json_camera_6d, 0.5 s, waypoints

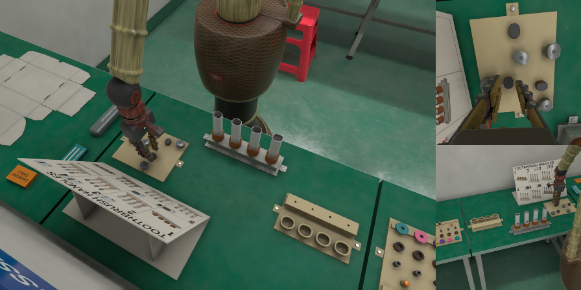R -225 19 875, 2 54 84, 50 -73 46, 30. Base. Camera 787, -2 -55 -84
{"arm": {"position": [-0.225, 0.019, 0.875], "rotation": [-0.868, -0.409, 0.282, 0.496, -0.734, 0.463], "gripper": 0.030}, "base": [0.000, 0.000, 0.000]}

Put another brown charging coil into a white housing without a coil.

{"arm": {"position": [-0.224, 0.028, 0.889], "rotation": [-0.868, -0.409, 0.281, 0.496, -0.732, 0.467], "gripper": 0.030}, "base": [0.000, 0.000, 0.000]}
